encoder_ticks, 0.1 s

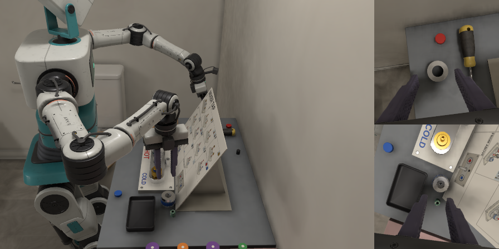R joints 86 76 -86 127 90 -91 -44, 351 -320 149, 0 0 -100, 100 8 0, 36. L joints 88 28 -103 73 -100 61 -141, 637 160 78, 33 -6 -94, -18 -98 0, 70. Torso joints 381. Base. Camera 222 -1113 840, 20 82 -53, 98 -22 3
3031,2917,1074,3488,3069,1013,1545,36,3051,2365,878,2881,911,2739,446,70,381,0,0,2048

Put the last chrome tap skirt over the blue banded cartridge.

3031,2918,1074,3488,3069,1013,1545,36,3036,2355,874,2863,903,2723,445,70,381,0,0,2048
